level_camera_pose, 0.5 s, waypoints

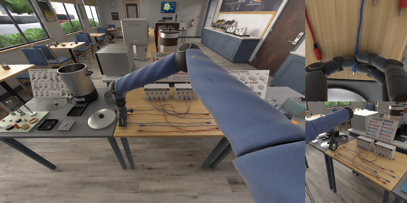R -233 706 565, -4 100 1, 0 1 -100, 3, tips 0 -15 159, 15 9 160, -15 11 161. Base. Camera 711, 0 64 77, 100 0 0
R442676391496600501500501400003t500500500i500500500m500500500 B500500500

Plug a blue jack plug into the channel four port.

R449666397496600501500501400001t500509495i500494497m500492496 B500501500
